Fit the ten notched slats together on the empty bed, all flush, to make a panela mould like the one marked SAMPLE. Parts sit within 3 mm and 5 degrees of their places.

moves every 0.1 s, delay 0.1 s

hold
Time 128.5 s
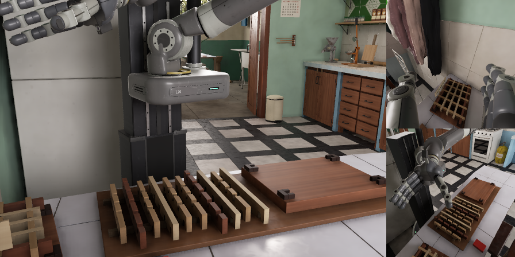C516 R430498419438534429424500565152t500408676i530590678m500590678r470590678e564465504

B497500500
B493500500
B491500500
hold
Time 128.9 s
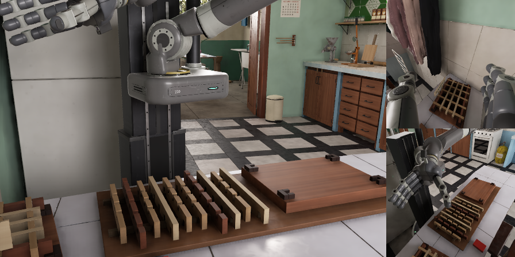C516 R429498420438534429424500566152t500408676i530590678m500590678r470590678e563465505

B498500500
B499500500
B498500500
B497500500
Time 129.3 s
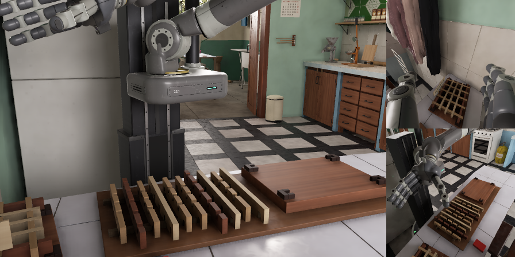C516 R428498421438534429424500566152t500408676i530590678m500590678r470590678e562465506

B495500500
B495500500
B494500500
B494500500
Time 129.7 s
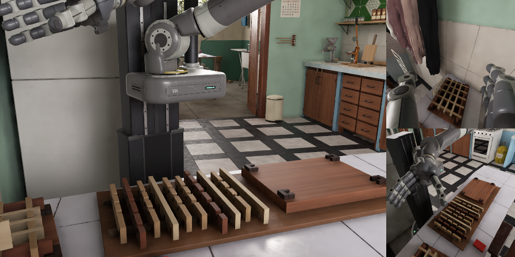C516 R427498423438534429424500566152t500408676i530590678m500590678r470590678e561465508

B493500500
B492500500
B491500500
B491500500
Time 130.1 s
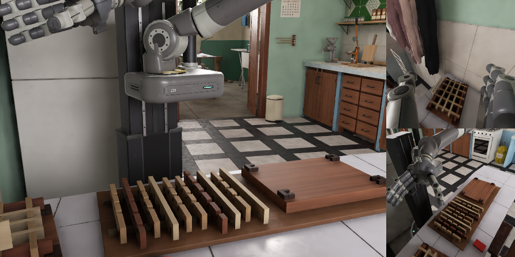C516 R425498426438534429424500566152t500408676i530590678m500590678r470590678e560465511

B491500500
B491500500
B490500500
B489500500
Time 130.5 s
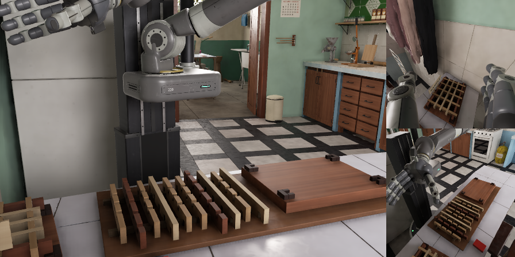C516 R423498430438534429424500565152t500408676i530590678m500590678r470590678e558465514

B489500500
B490500500
B490500500
B490500500
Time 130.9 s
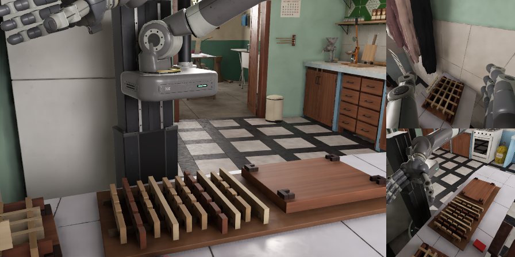C516 R421498434438534429424500565152t500408676i530590678m500590678r470590678e555465518

B490500500
B490500500
B490500500
B491500500
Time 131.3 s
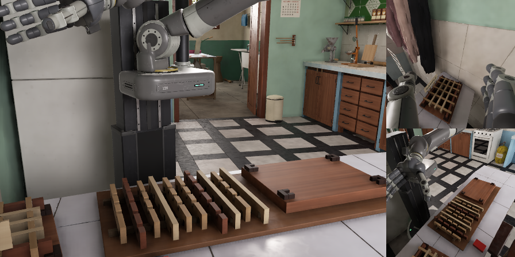C516 R418498438438534429424500565152t500408676i530590678m500590678r470590678e553465522

B491500500
B492500500
B493500500
B493500500
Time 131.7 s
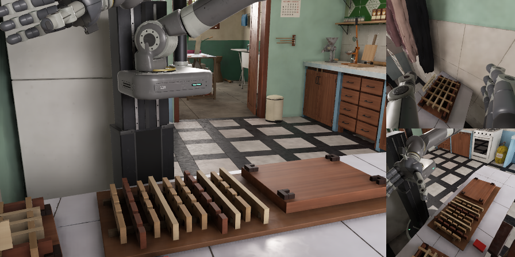C516 R416498441438534429424500565152t500408676i530590678m500590678r470590678e551465525

B493500500
B495500500
B496500500
B496500500
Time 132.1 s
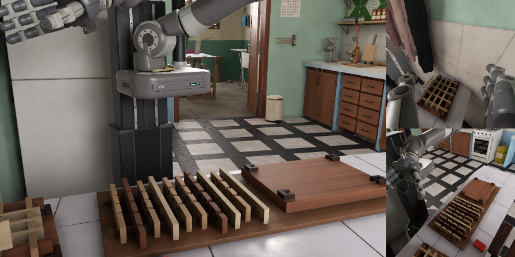C516 R415498443438534429424500565152t500408676i530590678m500590678r470590678e549465528

B497500500
hold
B499500500
hold
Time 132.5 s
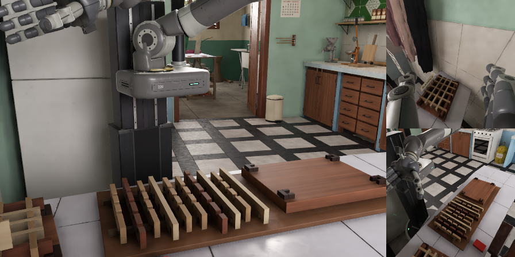C516 R414498444438534429424500565152t500408676i530590678m500590678r470590678e549465529

hold
hold
hold
hold
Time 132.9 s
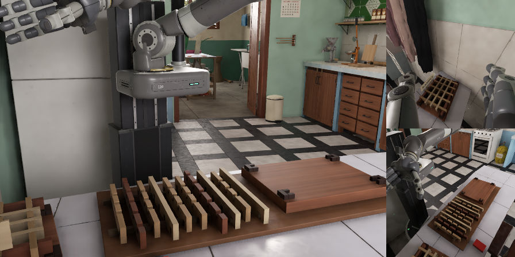C516 R414498444438534429424500565152t500408676i530590678m500590678r470590678e549465529

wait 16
Ri500502499r500502499
Ri500511495r500511495
Ri500517491r500517491
Ri500523487r500523487
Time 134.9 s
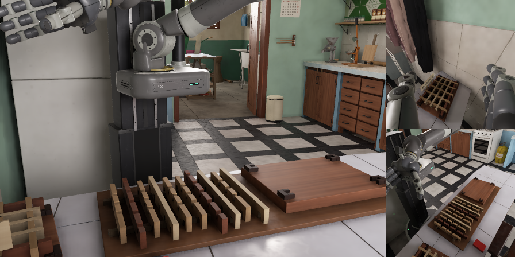C516 R414498444438534429424500565152t500408676i530593677m500590678r470593677e549465529

Ri500521487r500521487
Ri500518487r500518487
Ri500511491r500511491
hold
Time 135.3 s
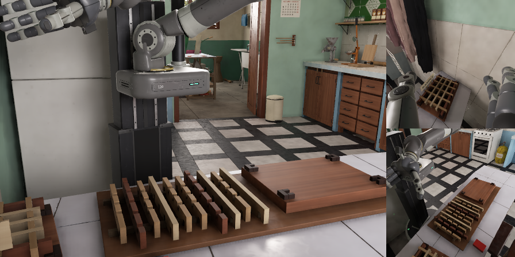C516 R414498444438534429424500566152t500407676i530619662m500590678r470619662e549465529

hold
R507511498504496500500t500509500m500492500
R515523496507492499500t500512500m500488500
R520531489509489498500t500511500m500489500
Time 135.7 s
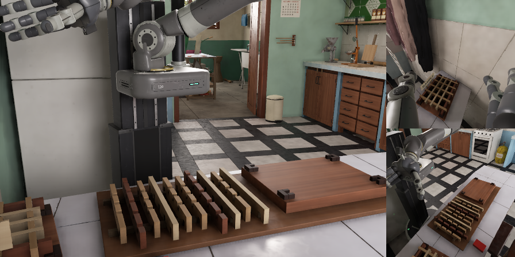C516 R416500444440535428423498564152t500409676i530624657m500588678r470624657e549465529

R522535482511487498500t500509499m500490499
R522537479512487498500t500508499m500489499e489489490
R522537480512487498500t500507500m500489500e488488489
R523537482512486498500t500507500m500488500e487489487
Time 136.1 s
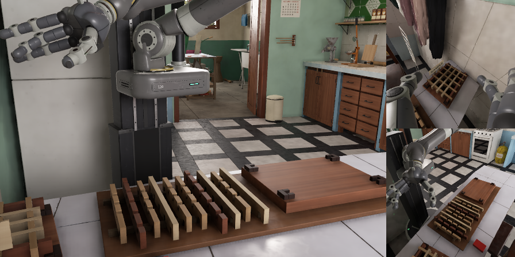C516 R426516437454548425413491548127t500423676i530625657m500573678r470625657e546463526

R523537484512486498500t500507500m500487500e487490486
R524536489512486498500t500507500m500488500e488491488
R525536496512487498500t500508499m500488500e489491491
R526537499512487498500t500508499m500488500
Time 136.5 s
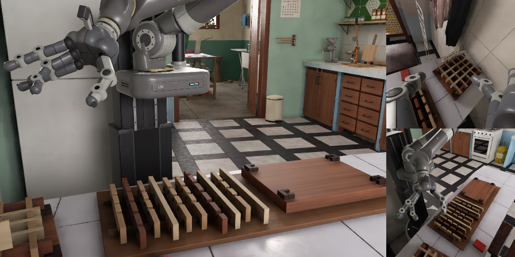C516 R436533430471562428405486526104t500430676i530625657m500558678r470625657e542460521

R526537498512486498500t500509500m500488500
R525537497512486498500t500509500m500488500
R524536498512487498500t500510500m500488500
R525536498512487498500t500510500m500488500
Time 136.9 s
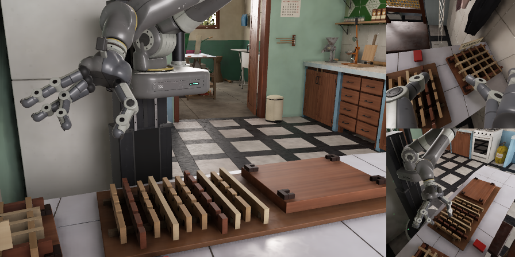C516 R448550429487575436401485504082t500439676i530625657m500544678r470625657e538458516

R525535499512488498500t500510500m500488500
R522532502510489498500t500512500m500488500
R519527507509490498500t500512500m500495500
R516521508507492499500t500512500m500495500
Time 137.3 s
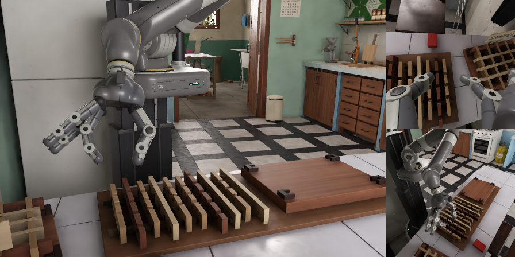C516 R460566429499586448402489483056t500451676i530625657m500530678r470625657e535460510

R512516506505494499500t500512500m500497500
R506509504503497499500t500512500
R501502501t500512500
Rt500503499i500499501m500493498r500499501
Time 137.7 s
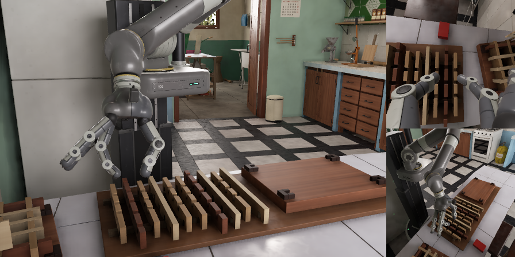C516 R465573432505589455404492473038t500464676i530625657m500525678r470625657e534461508

Rt500511496i500494505m500480493r500494505
R500502500t500505500i500501500m500497500r500501500
R501514501t500509501m500500502
R502527501t500504500i500501500m500497500r500501500
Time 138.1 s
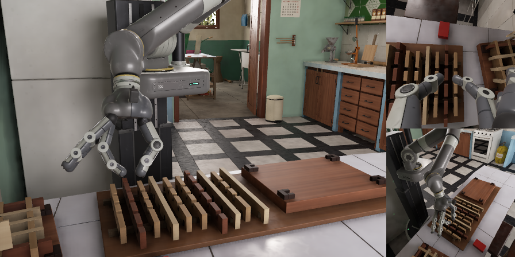C516 R465574432505589456404492473016t500474674i530622659m500513674r470622659e534461507

R503532501t500500501i500501499m500502502r500501499e507526489
R503530501t500503499m500496499e507526491
R502523501500500500500t500512496i500497502m500485494r500497502e504520492
R500516501t500501500i500503497m500499500r500503497
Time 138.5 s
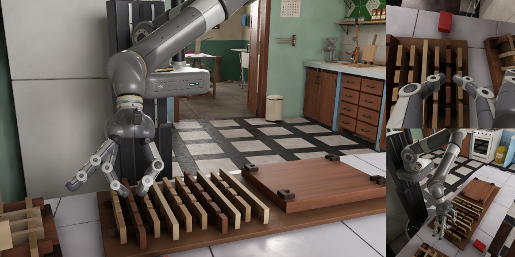C516 R466587432505590456404492473015t500477675i530622660m500515677r470622660e536471503

R500510501t500500501i500503497m500507502r500503497
R500506501i500507494r500507494
Ri500503497m500514506r500503497
Ri500505496m500513506r500505496
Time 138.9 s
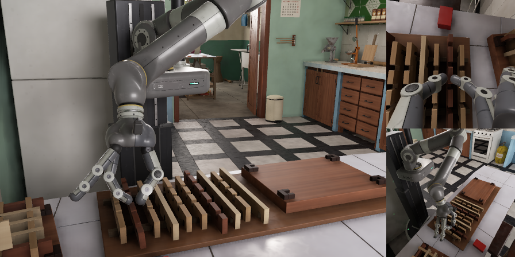C516 R466590433505589455404492473007t500480675i530619662m500510674r470619662e537475501

Ri500503497m500515506r500503497
Rm500515506
R500500499500500500500m500515506
R499499498m500507503
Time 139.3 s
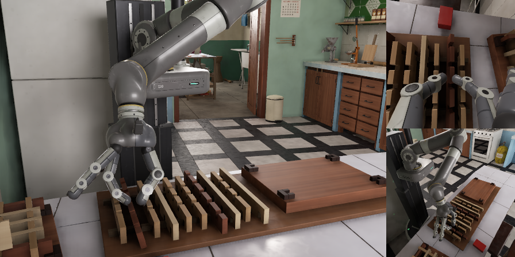C516 R466591433505589455404492473015t500479675i530624657m500518677r470624657e537475501

Rm500499500
Rm500497499
Rm500496499
Rm500496498
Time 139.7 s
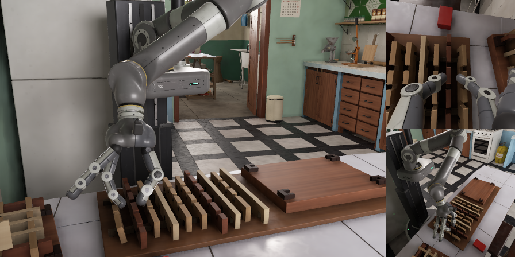C516 R466591432505589455404492473020t500479676i530625657m500523680r470625657e537475501

Rt500496500m500501499
R501502501501500500500
R501505501t500496500
hold
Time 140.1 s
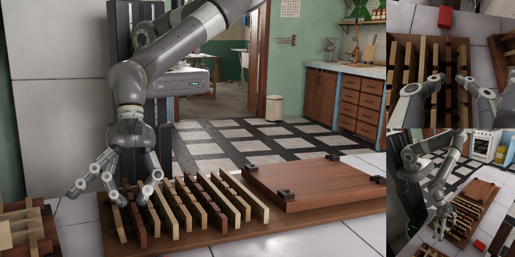C516 R466591433505589456404492473021t500477676i530625657m500521678r470625657e537475501

Rt500497501
R500501500t500497501m500502500
hold
Rt500496501
hold
Rm500503501
Rt500496501
R501502500t500502501m500498501
Rt500503501m500497501
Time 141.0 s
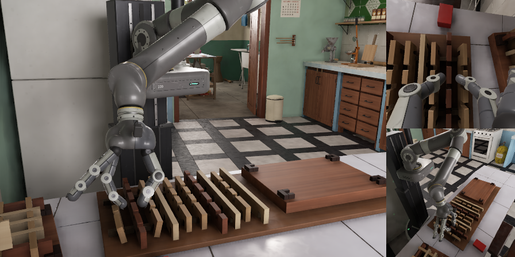C516 R466592433505590456404492473022t500476675i530625657m500522678r470625657e536476501

R501503500t500504500m500496500
R500504500t500505500m500495500
R500504500t500505500m500495500
Rm500496500
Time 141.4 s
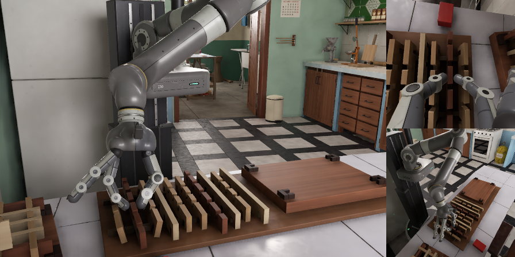C516 R466593433505590456404492473011t500482676i530625657m500516678r470625657e537476501

Rt500499500m500499500
Rt500510496i500496503m500483493r500496503
Rt500521490i500493506m500467482r500493506
R500501500t500529485i500493506m500458473r500493506
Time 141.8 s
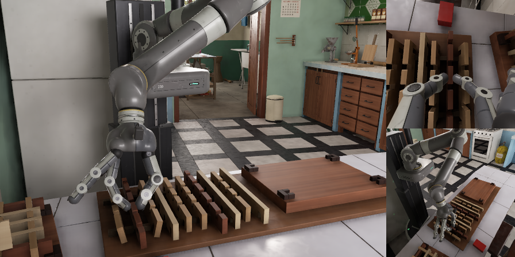C516 R467593433505590456404492473007t500483675i530623658m500513678r470623658e537477500

Rt500524488i500492506m500465480r500492506
R499499500t500518492i500492506m500473486r500492506
R499493500t500512495i500492506m500481491r500492506
R500484500t500511495i500492505m500482491r500492505
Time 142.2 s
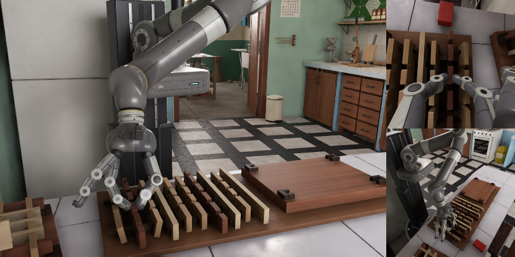C516 R466593433505590456404492473005t500484675i530613666m500513677r470613666e537477500

R500473500i500492505r500492505
R502465501500499500500t500513494i500492505m500479490r500492505
R510462506500493500500t500516492i500492505m500475487r500492505
R520465512500486501500t500519491i500492504m500471485r500492504
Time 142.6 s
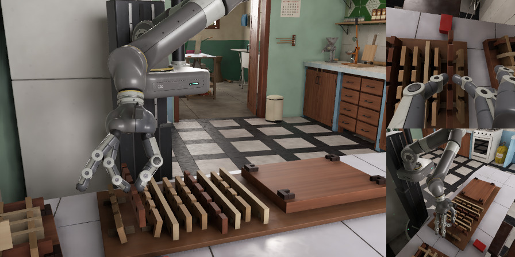C516 R467580433506589456405492471006t500484675i530604672m500513677r470604672e536467505

R530477519500484502500t500522489m500467481e505474531
R539489524500483502500t500524488m500463478e510483534
R544497526499482501500t500527485i500497501m500459474r500497501e511487534
R543499526499483501500i500497501r500497501
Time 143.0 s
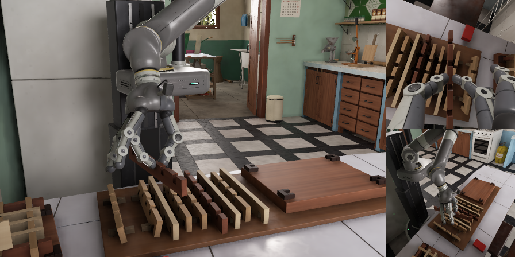C516 R482571442514589457415489448005t500485675i530597675m500513677r470597675e538455519

R542500527500483501500
R543500527500483501500
R543501526500483501500
R543500525500483501500
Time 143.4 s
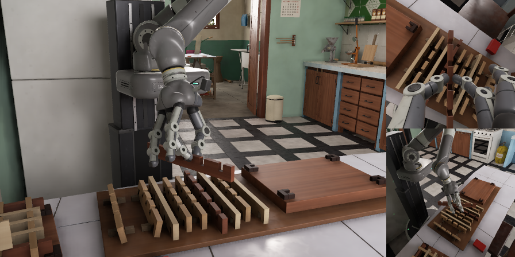C516 R502571455523589461432486428005t500485674i530594676m500513677r470594676e542450535

R544500524500483501500
R544500523500483501500
R543500524500483501500e502496529
R542500526500483500500e501496530
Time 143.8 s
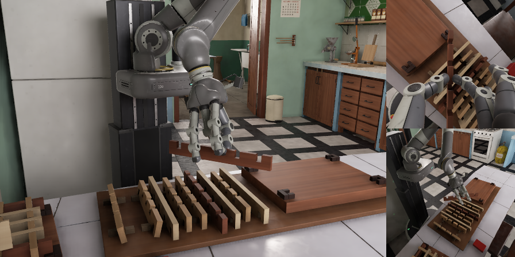C516 R522571466530590468453484413005t500485674i530594676m500513677r470594676e543447550

R542500528499483500500
R542500528499483501500
R542499527500483501500
R543499526500483501500
